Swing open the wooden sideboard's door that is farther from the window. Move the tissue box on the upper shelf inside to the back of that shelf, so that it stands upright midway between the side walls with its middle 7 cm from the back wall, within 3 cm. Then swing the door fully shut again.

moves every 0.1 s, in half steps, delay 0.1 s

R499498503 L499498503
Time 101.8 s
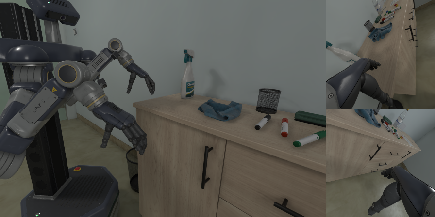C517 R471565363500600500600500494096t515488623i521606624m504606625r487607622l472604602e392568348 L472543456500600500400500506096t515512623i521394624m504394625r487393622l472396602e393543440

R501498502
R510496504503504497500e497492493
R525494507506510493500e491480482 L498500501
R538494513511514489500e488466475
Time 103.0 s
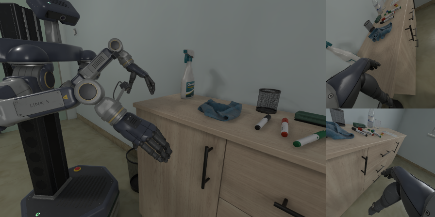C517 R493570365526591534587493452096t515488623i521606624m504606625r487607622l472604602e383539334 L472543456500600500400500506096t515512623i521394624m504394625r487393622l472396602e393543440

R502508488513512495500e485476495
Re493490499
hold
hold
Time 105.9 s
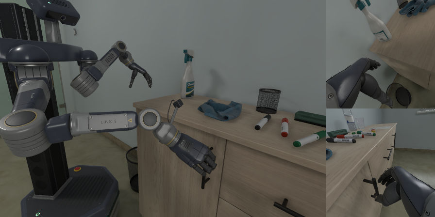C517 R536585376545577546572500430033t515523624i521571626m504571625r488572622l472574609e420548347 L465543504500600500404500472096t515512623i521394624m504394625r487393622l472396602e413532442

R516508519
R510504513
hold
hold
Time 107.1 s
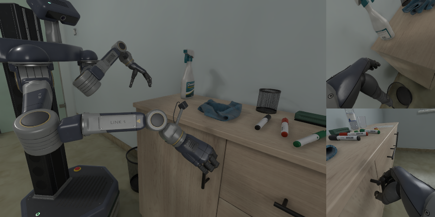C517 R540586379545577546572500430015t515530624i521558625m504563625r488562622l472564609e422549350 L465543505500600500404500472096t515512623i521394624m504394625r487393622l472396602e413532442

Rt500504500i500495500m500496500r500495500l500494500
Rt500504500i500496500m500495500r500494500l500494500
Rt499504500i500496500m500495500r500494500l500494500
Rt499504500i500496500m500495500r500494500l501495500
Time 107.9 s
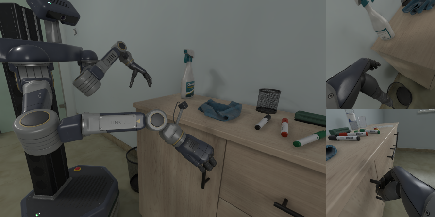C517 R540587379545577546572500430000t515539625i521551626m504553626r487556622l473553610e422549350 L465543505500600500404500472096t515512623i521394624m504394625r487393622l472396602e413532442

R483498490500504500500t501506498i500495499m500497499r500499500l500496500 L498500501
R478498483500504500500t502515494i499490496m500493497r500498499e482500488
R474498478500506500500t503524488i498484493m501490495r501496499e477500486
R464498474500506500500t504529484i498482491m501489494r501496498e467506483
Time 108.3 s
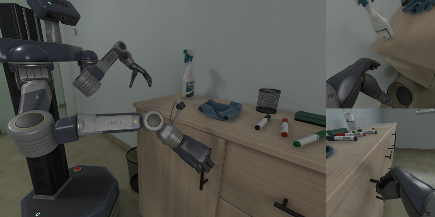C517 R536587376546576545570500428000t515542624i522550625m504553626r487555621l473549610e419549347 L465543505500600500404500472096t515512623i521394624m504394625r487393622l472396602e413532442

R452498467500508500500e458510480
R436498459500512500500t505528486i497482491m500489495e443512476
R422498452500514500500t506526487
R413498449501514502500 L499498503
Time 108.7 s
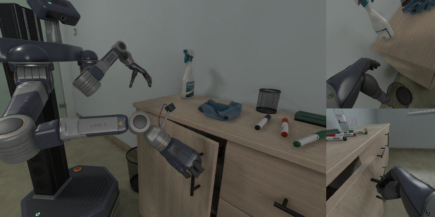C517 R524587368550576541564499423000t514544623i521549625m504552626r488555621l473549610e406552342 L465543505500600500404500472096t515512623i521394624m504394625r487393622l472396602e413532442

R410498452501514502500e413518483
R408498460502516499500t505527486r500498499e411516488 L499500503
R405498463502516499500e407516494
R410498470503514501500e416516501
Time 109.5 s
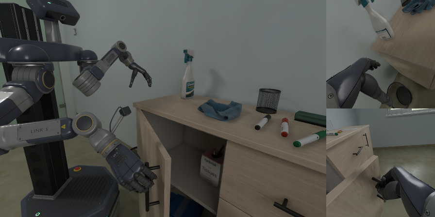C517 R491587354557577530548499412000t513545622i522549625m504551625r487556621l473549610e374559342 L465543505500600500404500472096t515512623i521394624m504394625r487393622l472396602e413532442

R490498497502500499500e491498499
hold
hold
hold
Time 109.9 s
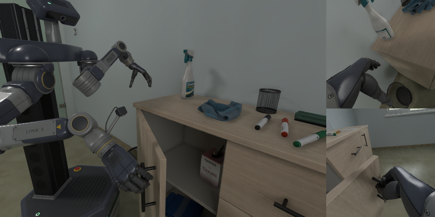C517 R490587354557576531548500412000t513545622i522549625m504551625r487556621l473549610e372559342 L465543505500600500404500472096t515512623i521394624m504394625r487393622l472396602e413532442

hold
hold
L497498503
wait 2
Rt505523489i498486494m501492496 L499500503
Rt504517493i499493497m501495497
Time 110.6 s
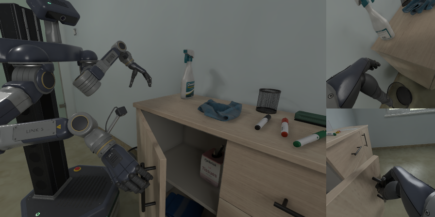C517 R490587354557576531548500412000t513544622i521549625m504551625r487556621l473549610e372559342 L465543505500600500404500472096t515512623i521394624m504394625r487393622l472396602e414532442

Rt503493503i501521503m499516503r500504501l498503501
R500498500t501457503i503550499m498550501r498532502l492521503
Rt503432492i502574485m499572489r495557494l489546496
Rt500434483i499561478m500560479r501562484l496560482
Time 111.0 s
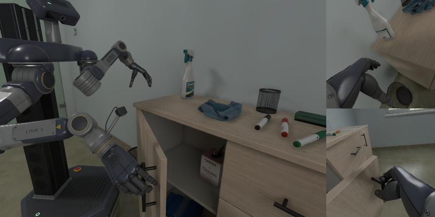C517 R490587354557576531548500412077t515506627i523597626m503598627r485588623l464572612e372559342 L465543505500600500404500472096t515512623i521394624m504394625r487393622l472396602e414532442

Rt499459481i498529484m501533481r503539484l504550476
Rt499482487i498508493m501511490
Ri500503497r501508494l504509491
Rt501501501i500499502m500497503r500499502l504498501
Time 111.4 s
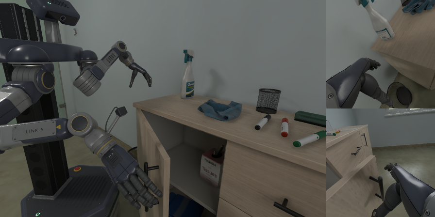C517 R490587354557576531548500412096t515464607i521627609m504630608r488628607l468621589e372559342 L465543505500600500404500472096t515512623i521394624m504394625r487393622l472396602e414532442

R499488503t500511509i500490508m500489510r500496504l503495505
R499474503t500508507i500498501m500499501l501501499
R495452504496498501500t500500501i500498502m500498501l501499500
R493434505493496503500t501500500i500496503m500495504r500495504e509456479
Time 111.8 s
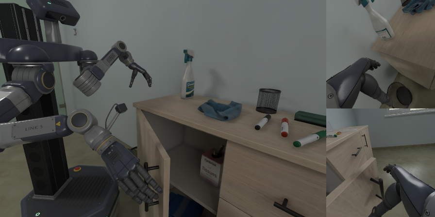C517 R490581354556577531548500412096t515472614i521624612m504626612r488624611l471617592e373556340 L465543505500600500404500472096t515512623i521394624m504394625r487393622l472396602e414532442

R492416507490496502500t500501500i500495504m500495504e511442474
R492406512490494502500t500504502i500496503m500495504e516434474
R502408527488492503500t500503502e531436476
R520416544484490504500t500503502e559434480
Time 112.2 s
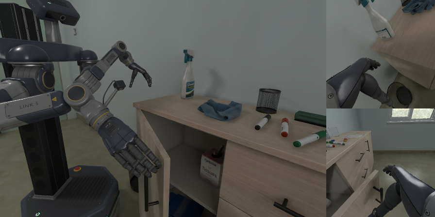C517 R489562357554580527552494415096t515474615i521619617m504619618r488619614l472615593e378543335 L465543505500600500404500472096t515512623i521394624m504394625r487393622l472396602e414532442

R541440563483490505500t500503502i500496502m500498501e589440490
R555466577483488505500t500500499i500499500m500499500e607454504
R562484583483488505500t500500499e611462513
R562492585482490503500t500499500e611466524
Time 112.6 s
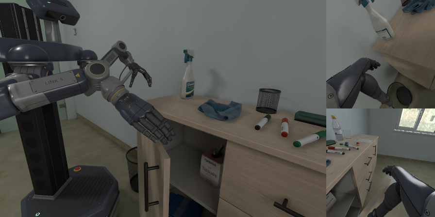C517 R500554372548585520560485421096t515476615i521617617m504618618r488619614l472615593e399532335 L465543505500600500404500472096t515512623i521394624m504394625r487393622l472396602e414532442

R556506581482490503500e601478532
R546524572484490504500e583492534
R524544544490494502500e546510522
R497556514
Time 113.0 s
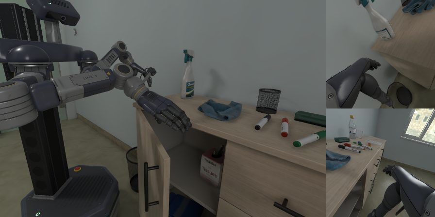C517 R510559386545588513565478427096t515475616i521617617m504618618r488619614l472615593e416529341 L465543505500600500404500472096t515512623i521394624m504394625r487393622l472396602e414532442

R473546496
R459524490
R448508493503494503500e451506479
R436508496509488507500t497499499e435502477
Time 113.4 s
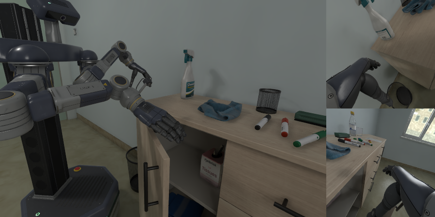C517 R502566385544588515566479428096t519478618i521617617m504618618r488619614l472615593e409534338 L465543505500600500404500472096t515512623i521394624m504394625r487393622l472396602e414532442

R427510501512484508500e424504477
R426508508515482509500t496497498
R427508517515480511500
R429508522515480511500t500500499e427506491
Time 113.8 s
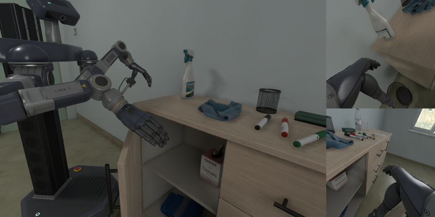C517 R486569386535589529576491435096t514475616i521617617m504618618r488619614l472615593e392536334 L465543505500600500404500472096t515512623i521394624m504394625r487393622l472396602e414532442

R433510527515482509500t501500500e432502493
R437510530515482509500
R443508534515482509500t501500500
R448506536515484509500
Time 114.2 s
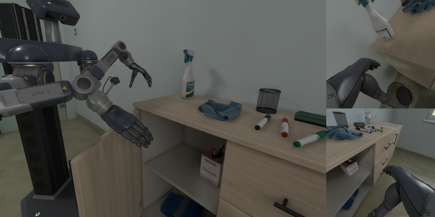C517 R472571393524587543584503446096t515477616i521617617m504618618r488619614l472615593e379537333 L465543505500600500404500472096t515512623i521394624m504394625r487393622l472396602e414532442

R454506536512486508500
R460506535512486508500
R467506535510488509500e487500499
R468506532509490507500e490498502
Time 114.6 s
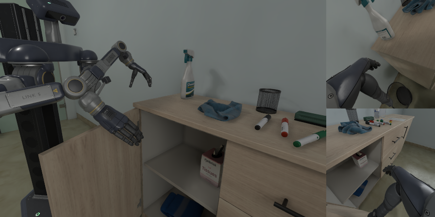C517 R463572401514584553589513455096t515476616i521617617m504618618r488619614l472615593e374538334 L465543505500600500404500472096t515512623i521394624m504394625r487393622l472396602e414532442

R473506530509490505500
R477504529508490503500
R481502527506492504500
R482502525506492504500
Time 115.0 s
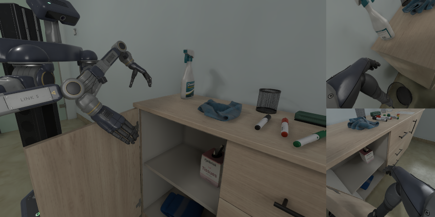C517 R458573407507581558591519462096t515476616i521617617m504618618r488619614l472615593e372539334 L465543505500600500404500472096t515512623i521394624m504394625r487393622l472396602e414532442

R485502521506494504500
R488502518503496503500
R490502517503496503500
R492502516503496503500
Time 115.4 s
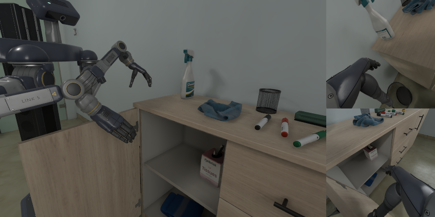C517 R455574411503579561592523467096t515476616i521617617m504618618r488619614l472615593e373540335 L465543505500600500404500472096t515512623i521394624m504394625r487393622l472396602e414532442

R492500516503496501500
R491500515503496501500
R491500515503496503500
R493500514503496501500
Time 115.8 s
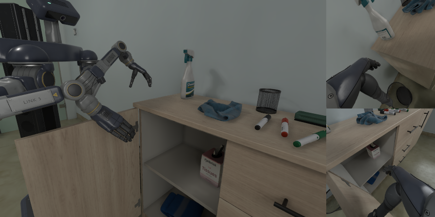C517 R453574414499577563592525470096t515476616i521617617m504618618r488619614l472615593e374541335 L465543505500600500404500472096t515512623i521394624m504394625r487393622l472396602e414532442

R495500509
hold
R498500501500500500500
hold
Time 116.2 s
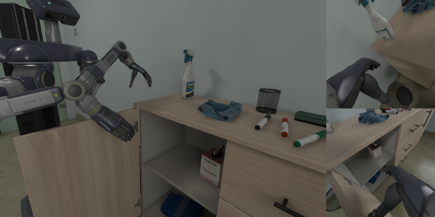C517 R453574415499577564593525472096t515476616i521617617m504618618r488619614l472615593e374542335 L465543505500600500404500472096t515512623i521394624m504394625r487393622l472396602e414532442

hold
R504500500500502500500e506492498
R517502493499506498500e509490496
R539510484500512496500e516492496
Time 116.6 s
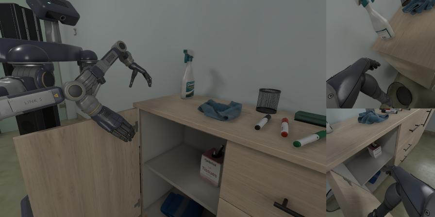C517 R455575414500577564592525470096t515476616i521617617m504618618r488619614l472615593e375541335 L465543505500600500404500472096t515512623i521394624m504394625r487393622l472396602e414532442

R560516473499518492500e524492495
R576522465497522488500e533488495
R589528460496522484500e541484494
R596534455494522481500e549484498
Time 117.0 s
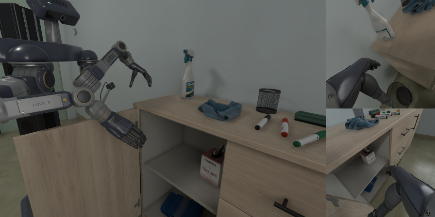C517 R471580407516577562588517456096t515476616i521617617m504618618r488619614l472615593e382538334 L465543505500600500404500472096t515512623i521394624m504394625r487393622l472396602e414532442

R596538455493518477500e551480499
R589540460490510476500e555480502
R580542468488502477500e556484505
R568544475487496479500e555486508
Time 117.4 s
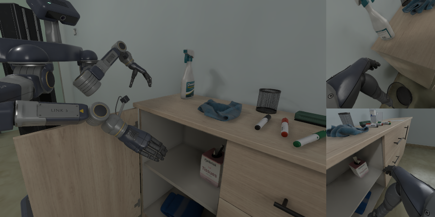C517 R492589398533577555586499449096t515476616i521617617m504618618r488619614l472615593e394533334 L465543505500600500404500472096t515512623i521394624m504394625r487393622l472396602e414532442

R553544483487490484500e551488509
R540544488487486490500e548490511
R529540492489484494500e541486510
R517534495490486496500e534490510
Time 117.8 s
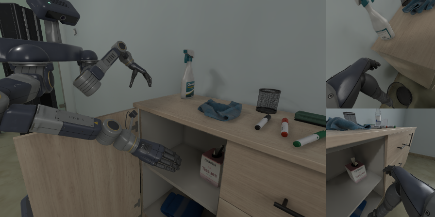C517 R502599395534579552590488459096t515476616i521617617m504618618r488619614l472615593e404530336 L465543505500600500404500472096t515512623i521394624m504394625r487393622l472396602e414532442

R509526496492488497500e522492506
R504514499496492500500
R500504500
hold
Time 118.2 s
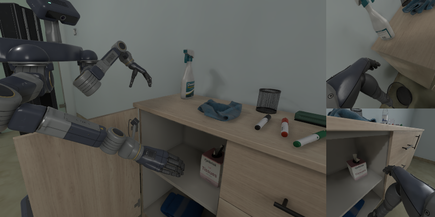C517 R503603394531580551593486465096t515476616i521617617m504618618r488619614l472615593e407529337 L465543505500600500404500472096t515512623i521394624m504394625r487393622l472396602e414532442

hold
hold
R498506501e500510500 L499508503e497506499
R498522501e500526500 L499524503e497520499
R500536500e503540501 L498536501e499538498
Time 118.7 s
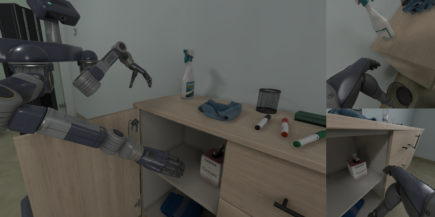C517 R503606394531580551593486465096t515476616i521617617m504618618r488619614l472615593e407531337 L465546505500600500404500472096t515512623i521394624m504394625r487393622l472396602e413534442

R501540502e503542501 L498540501e500544500
R499534503e503536501 L498534501e500536500
R498520501e503522501 L497522503e502524499
R498506501
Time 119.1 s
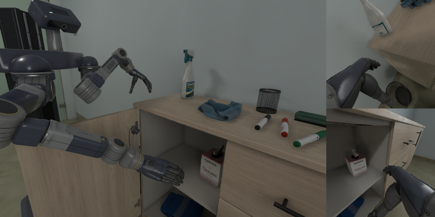C517 R503613394531580551593486465096t515476616i521617617m504618618r488619614l472615593e407539337 L465553505500600500404500472096t515512623i521394624m504394625r487393622l472396602e413541442

hold
hold
hold
hold
R509500505502502499500t500498499i500502499m500502499r500501499l500502499
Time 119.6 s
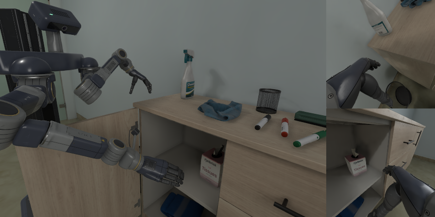C517 R503613394531580551593486465096t515476616i521617617m504618618r488619614l472615593e407539337 L465553505500600500404500472096t515512623i521394624m504394625r487393622l472396602e413541442

R522500511504506500500
R537500517509510501500t500498499m500502499
R550502523513514499500
R564504530515518500500
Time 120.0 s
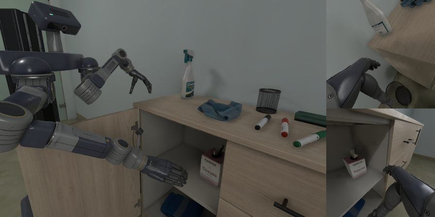C517 R510613397534578553591488459096t515474615i521619616m504620617r488620613l472617592e413543340 L465553505500600500404500472096t515512623i521394624m504394625r487393622l472396602e413541442

R576504534517520500500e561534540
R580506539519520499500e562536546
R578506539520520501500e559534550
R577504542520518501500e559532556
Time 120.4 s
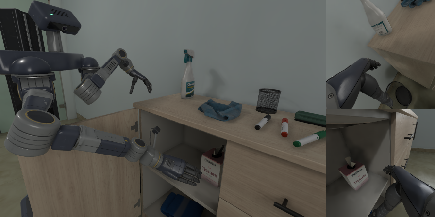C517 R526615404542570558584495446096t515474615i521619616m504620617r488620613l472617592e427550349 L465553505500600500404500472096t515512623i521394624m504394625r487393622l472396602e413541442

R576504543517518500500e557530561
R570504545513516499500e554526564
R564504545510514498500e550520566
R556502542508510499500e545512564
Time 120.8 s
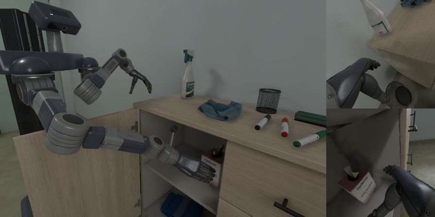C517 R543616414548563560577502436096t515474615i521619616m504620617r488620613l472617592e438555363 L465553505500600500404500472096t515512623i521394624m504394625r487393622l472396602e413541442

R550500538506508500500
R535500529504506500500
R521500520504504499500
R510498509
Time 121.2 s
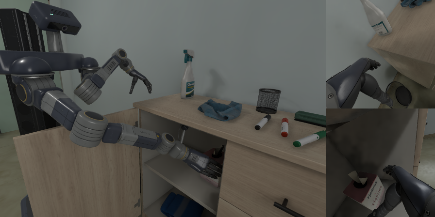C517 R553617421552560561573506432096t515474615i521619616m504620617r488620613l472617592e444556373 L465553505500600500404500472096t515512623i521394624m504394625r487393622l472396602e413541442

hold
hold
R498498501
hold
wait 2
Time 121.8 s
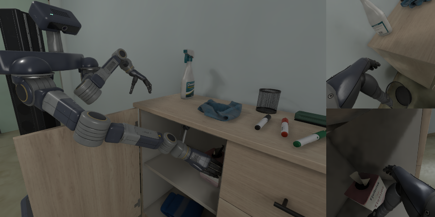C517 R554617422552560561573506432096t515474615i521619616m504620617r488620613l472617592e445556374 L465553505500600500404500472096t515512623i521394624m504394625r487393622l472396602e413541442

R499500498
hold
R498498501
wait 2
R502502506502502499500
R507506512503502497500
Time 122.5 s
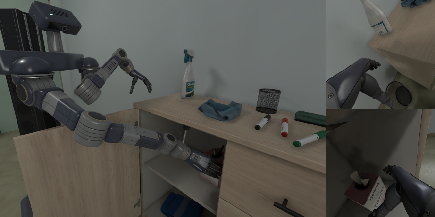C517 R554617421553560561573506432096t515474615i521619616m504620617r488620613l472617592e445557374 L465553505500600500404500472096t515512623i521394624m504394625r487393622l472396602e413541442

R512510519503502497500
R515512522503502497500
R519510520
R516508519e509518537
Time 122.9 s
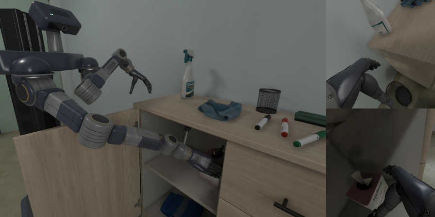C517 R557619425555557561572506431096t515474615i521619616m504620617r488620613l472617592e446561381 L465553505500600500404500472096t515512623i521394624m504394625r487393622l472396602e413541442

R516506517
R512506514
hold
hold
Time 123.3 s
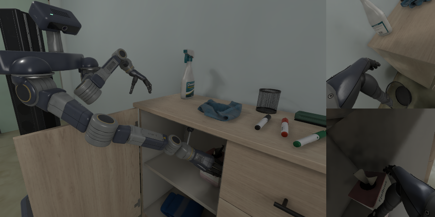C517 R561621429555557561572506431096t515474615i521619616m504620617r488620613l472617592e447563386 L465553505500600500404500472096t515512623i521394624m504394625r487393622l472396602e413541442

hold
R498498501t500502502i500496503m500496503r500495503l500496504
Rt500505503i500495504m500495504r500495504l500495504
Ri500494504m500495504r500495503l500495504
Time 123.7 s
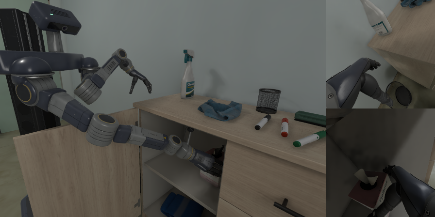C517 R561621429555557561572506431096t515476616i521616618m504617619r488617616l472613596e447563386 L465553505500600500404500472096t515512623i521394624m504394625r487393622l472396602e413541442

Ri500493504m500494503r500495503l500495504
Rt500502501i500493504m500494503r499494503l500495504
Ri500499500m500494503
Rt500497498m500495502r500495503l500494504
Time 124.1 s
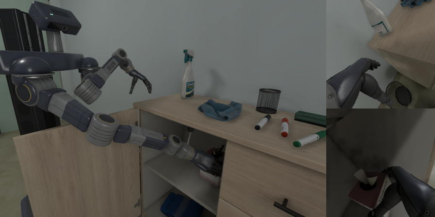C517 R561621429555557561572505431096t515478618i521611622m504610623r487610619l472608600e447563386 L465553505500600500404500472096t515512623i521394624m504394625r487393622l472396602e413541442

Ri500500499m500495502r500496502l500494504
Rm500496501r500496501
Ri500501500m500496501r500495500l500497502
Rm500494501r500494500l500497502
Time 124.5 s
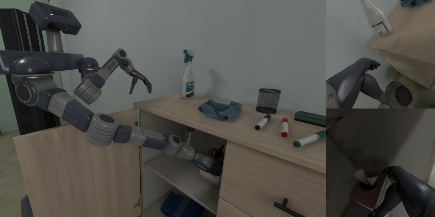C517 R561621429555557561572506431096t515476616i521612621m504605625r487605621l472601604e447563386 L465553505500600500404500472096t515512623i521394624m504394625r487393622l472396602e413541442

Rm500494500r500494500l500496502
Rt500503501i500498501m499500500r500500501l500501499
Rt500509504i500495502m500501500r500502500
Rt500513506i500493503m500498501r500501500
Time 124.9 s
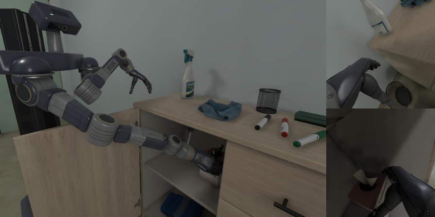C517 R561621429555557561572506431096t515477617i521610622m504604625r487604621l472600604e447563386 L465553505500600500404500472096t515512623i521394624m504394625r487393622l472396602e413541442

Ri500493502m500494501r500497501
Rm500492501r500495501
Rt499508503i500496501
hold
Rt498508503
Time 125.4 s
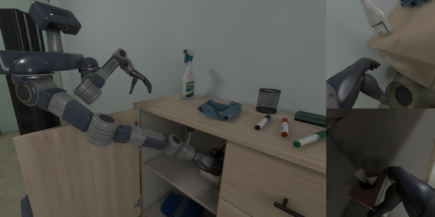C517 R561621429555557561572505431096t516478618i521606623m504604625r487603621l472601603e447563386 L465553505500600500404500472096t515512623i521394624m504394625r487393622l472396602e413541442

hold
R496498501
R492494507
R489490515500498500500
R487488531500496500500
R487492548500492500500
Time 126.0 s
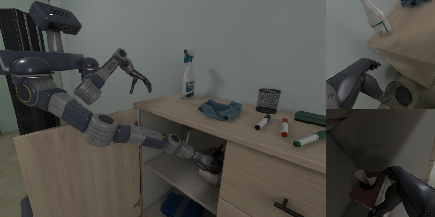C517 R559620432554557562573506431096t515478618i521606623m503604625r487603621l472601603e447563385 L465553505500600500404500472096t515512623i521394624m504394625r487393622l472396602e413541442

R488494567500488500500e508496525
R489496575502484499500e513494533
R495496578499482498500t498509503i499499500m501494501r501496501e515490543
R498498576499482498500e517486553
